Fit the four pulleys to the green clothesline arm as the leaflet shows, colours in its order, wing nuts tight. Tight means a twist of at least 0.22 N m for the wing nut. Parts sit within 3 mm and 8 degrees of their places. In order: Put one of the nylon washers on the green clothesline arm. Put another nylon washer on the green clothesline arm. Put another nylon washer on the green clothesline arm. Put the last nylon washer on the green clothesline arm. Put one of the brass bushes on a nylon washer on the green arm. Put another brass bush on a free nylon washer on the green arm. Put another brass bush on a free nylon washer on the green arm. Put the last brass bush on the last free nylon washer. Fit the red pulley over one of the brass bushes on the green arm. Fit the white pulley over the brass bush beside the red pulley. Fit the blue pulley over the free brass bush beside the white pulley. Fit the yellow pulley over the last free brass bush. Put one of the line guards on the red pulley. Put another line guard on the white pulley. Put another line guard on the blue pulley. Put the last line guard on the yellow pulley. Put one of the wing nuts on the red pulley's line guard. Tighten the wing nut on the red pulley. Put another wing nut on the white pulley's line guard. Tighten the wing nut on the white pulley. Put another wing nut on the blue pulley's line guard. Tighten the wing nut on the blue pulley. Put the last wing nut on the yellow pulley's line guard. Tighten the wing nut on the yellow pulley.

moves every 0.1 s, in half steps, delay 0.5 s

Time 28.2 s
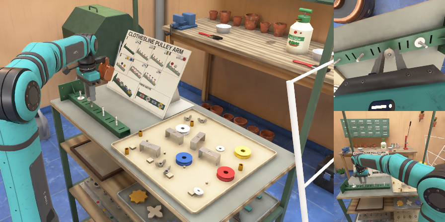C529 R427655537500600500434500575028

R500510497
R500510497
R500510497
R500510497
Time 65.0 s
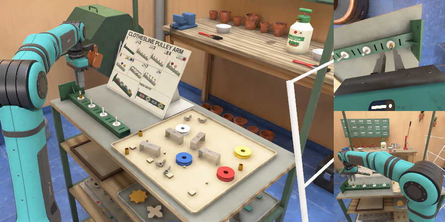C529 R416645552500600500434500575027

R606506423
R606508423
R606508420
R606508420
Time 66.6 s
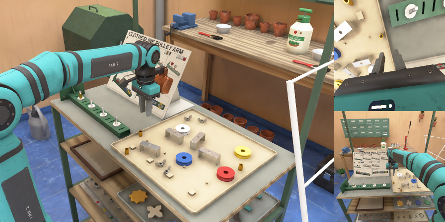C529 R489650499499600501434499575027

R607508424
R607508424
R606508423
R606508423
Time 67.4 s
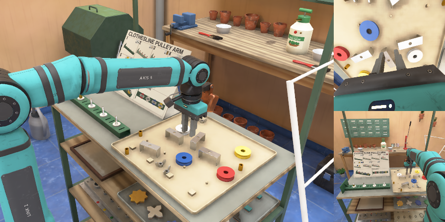C529 R531654470499600501434499575027

R598506432
R579506444
R557504460
R533500475
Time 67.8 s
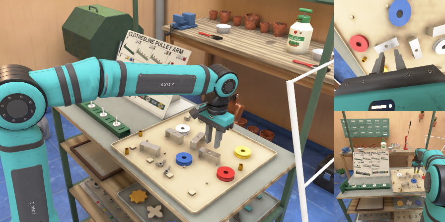C529 R550655456499600501434499575027

R515498489
hold
hold
hold
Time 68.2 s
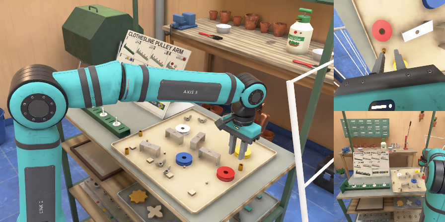C529 R564657446499600501434499575027

hold
hold
R496498502
hold
hold
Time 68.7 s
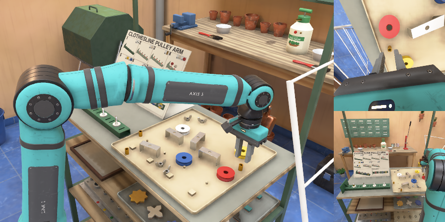C529 R567657444500600500434500575027

hold
R497506500
R497518500
R499532501
R499540501
R499534501
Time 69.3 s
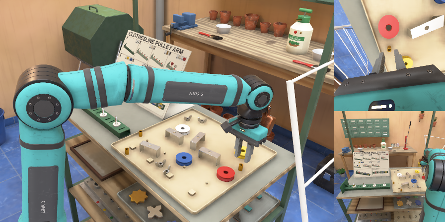C529 R567657444500600500434500575027

R497524500
R497510500
hold
hold
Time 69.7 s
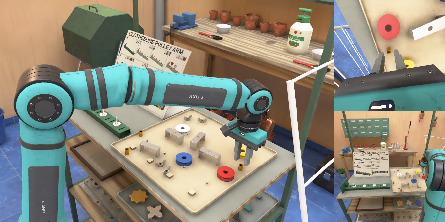C529 R567662444500600500434500575027

R497498500500500500473
hold
hold
hold
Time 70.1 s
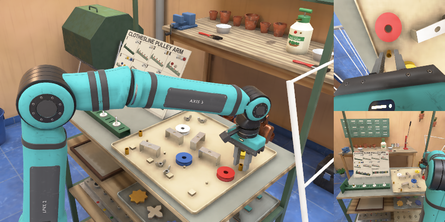C529 R567666444500600500434500575027

hold
hold
R495480503
R488464511
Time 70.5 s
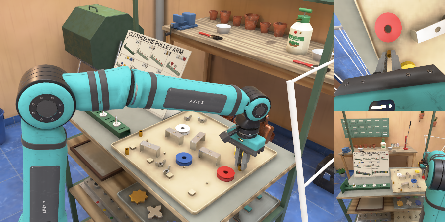C529 R567666444500600500434500575013

R465454533
R440456556
R420462576
R413466583
R410468586
R410470586
R407472583
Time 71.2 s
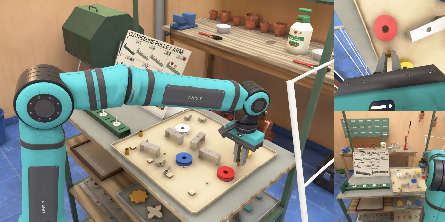C529 R565661446500600500434500575013

R404474581
R401476578
R398478575
R397482574
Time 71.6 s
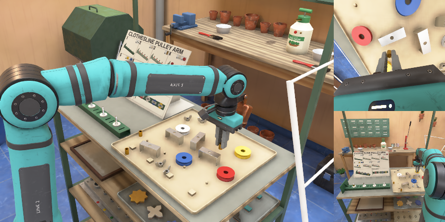C529 R548654463500600500434501575013

R394484572
R391488566
R390492563
R389492562
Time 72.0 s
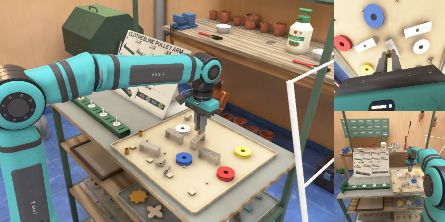C529 R533651476500600500434501575013

R387494561
R387494561
R387494558
R389494559
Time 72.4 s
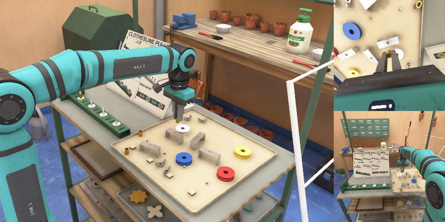C529 R512648491500600500434501575013

R387494561
R387494561
R387494561
R387494558
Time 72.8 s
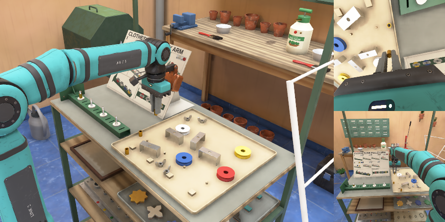C529 R492647502501600500434501575013

R387496558
R389494559
R387494561
R387494561
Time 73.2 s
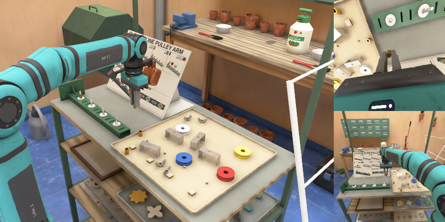C529 R471646513501600500434501575013

R389496559
R400502553
R418510545
R446522527
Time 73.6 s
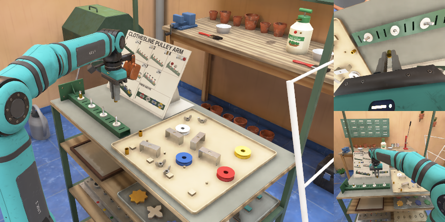C529 R453645523501600500434501575013

R474524511
R492518501
R499508499
hold
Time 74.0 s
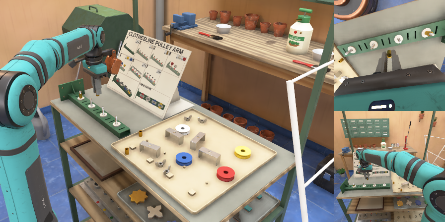C529 R432645535501600500434501575013

hold
hold
hold
hold
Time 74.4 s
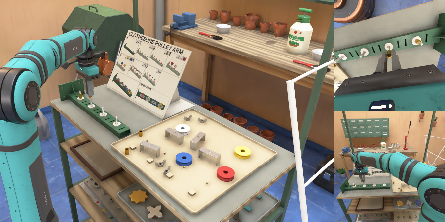C529 R427649537500600500434500575013

R501496496
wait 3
R500498497
R501502496
R501506496
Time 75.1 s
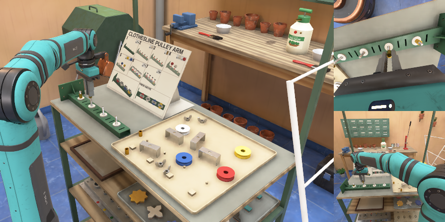C529 R427649537500600500434500575013

R500508497
R500508497
R500508497
R500510497
R500510497
R500510497
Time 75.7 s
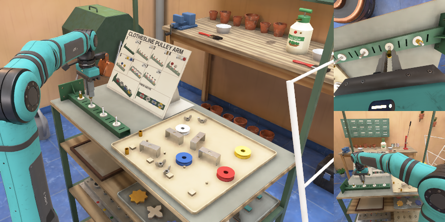C529 R427650537500600500434500575013

R500510497
R500510497
R500510497
R500510497
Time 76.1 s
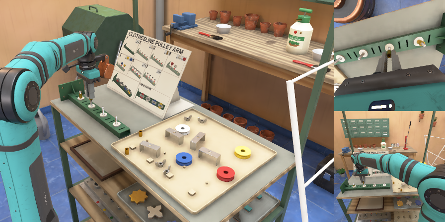C529 R427652537500600500434500575013

R500510497
R500510497
R500508497
R500508497
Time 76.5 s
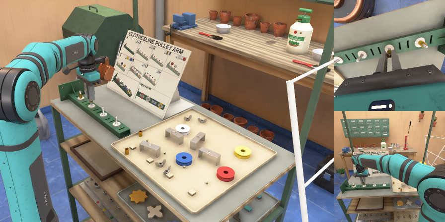C529 R427655537500600500434500575013

R500510497
R500510497
hold
hold
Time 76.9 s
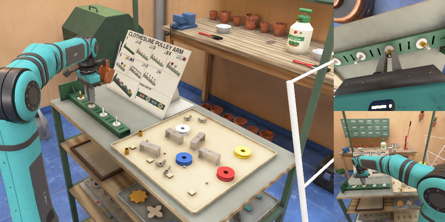C529 R427657537500600500434500575013

hold
R500498497500500500514
R500498497500500500509
hold
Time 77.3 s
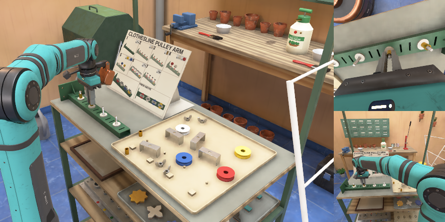C529 R427659537500600500434500575013

hold
R499488499
R499470499
R500446497
R502422494
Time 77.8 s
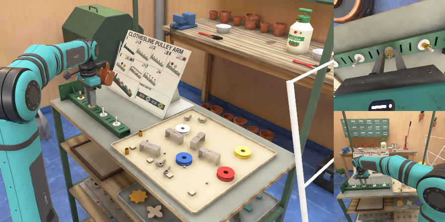C529 R427660537500600500434500575022

R511422478
R526446453
R542478428500500500505
R554500409
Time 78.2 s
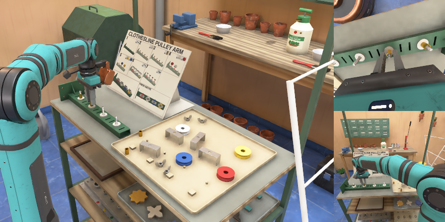C529 R427657537500600500434500575022

R559512400
R562516394
R562516394
R563516396
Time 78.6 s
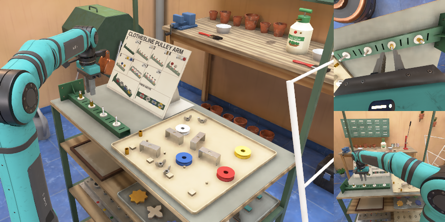C529 R429646534500600500434500575022

R563516396
R563518396
R563518396
R563518396
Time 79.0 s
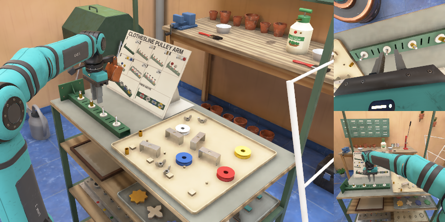C529 R440647517499600500434499575027

R563516396
R563516396
R559516400
R555514407
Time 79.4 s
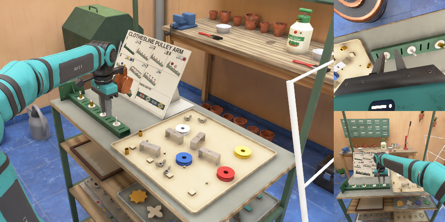C529 R451651498499600501434499575027

R545512425
R531508447
R519504469
hold
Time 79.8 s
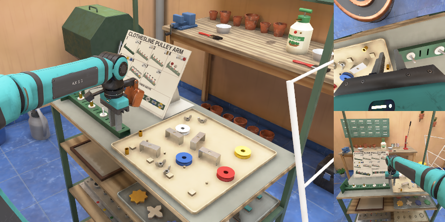C529 R463654479499600501434499575027

hold
hold
R499498499
hold
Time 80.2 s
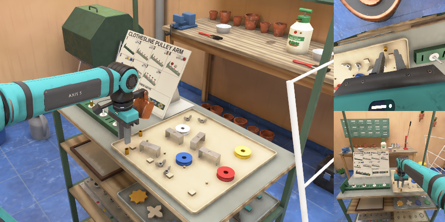C529 R472657464499600501434499575027

hold
R499508499
R500520500
R500534500
R500540500
R499534499
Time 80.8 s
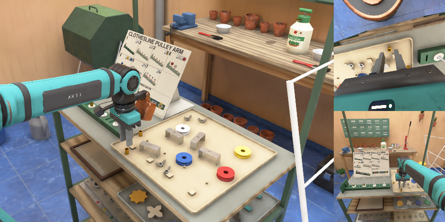C529 R473657463500600500434500575027

R499524499
hold
hold
hold
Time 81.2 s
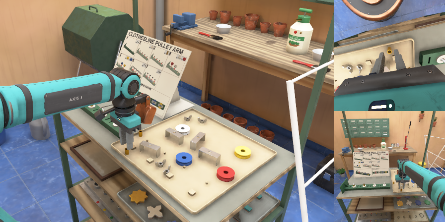C529 R473662463500600500434500575027

R499498499500500500473
hold
hold
hold
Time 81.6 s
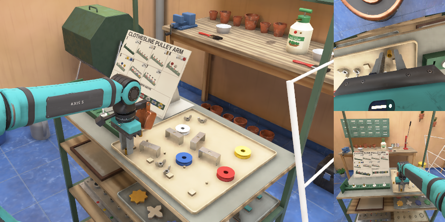C529 R473666463500600500434500575027

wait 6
R491490513
R481480531
R468462554
R458448575
R451442588
